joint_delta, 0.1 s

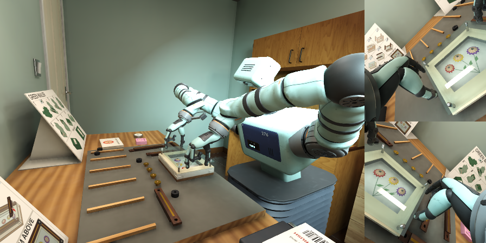R joints 128 78 -89 136 -133 86 -111, 499 -133 892, 1 9 -100, 100 0 1, 37, tips 9 6 104, 11 73 105, 5 37 61. L joints 141 60 -100 129 -129 81 -97, 498 52 892, 1 -10 -100, -100 0 -1, 37, tips 10 -6 105, 11 -73 105, 5 -37 61. Torso joints 86. Base. Camera 783 514 1131, -43 -88 -19, -90 43 5

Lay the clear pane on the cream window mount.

R499497500500499499501502t504498500i502501500m500500499 L499498501499499498501502t503501500i502499501m500500499 B500500500
